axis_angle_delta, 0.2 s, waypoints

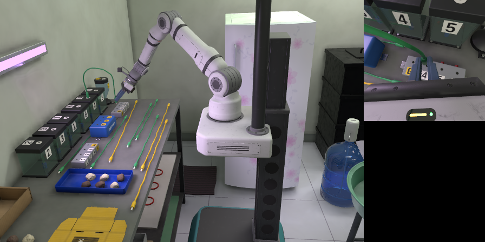R 680 -301 892, 64 25 -73, 36 -93 0, 11. Base. Camera 7 1367 1518, 17 -90 -41, -99 -16 -5

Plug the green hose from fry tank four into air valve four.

position: 0.1 -0.7 -1.2; rotation: 0.20 -0.92 0.33 3.1; gripper: 0.0
base: 0.0 0.0 0.0
